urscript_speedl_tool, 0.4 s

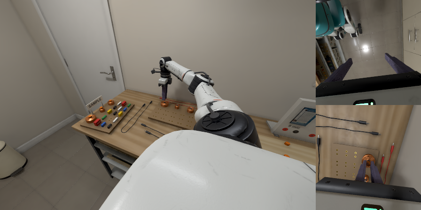R 50 412 688, 0 100 0, 39 0 92, 16. L -324 215 -298, 0 100 0, -43 0 -90, 128. Base. Head -64 35. Camera 1357, 0 57 82, 100 0 0

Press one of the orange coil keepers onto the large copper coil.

speedl(in_tool([-0.010, 0.002, 0.042, 0.00, 0.00, 0.00]), a=5) # right
rq_move(254) # right
speedl(in_tool([0.000, 0.000, 0.000, 0.00, 0.00, 0.00]), a=5) # left
rq_move(0) # left
set_base([0.000, 0.000, 0.000])
set_head([0.00, 0.00])
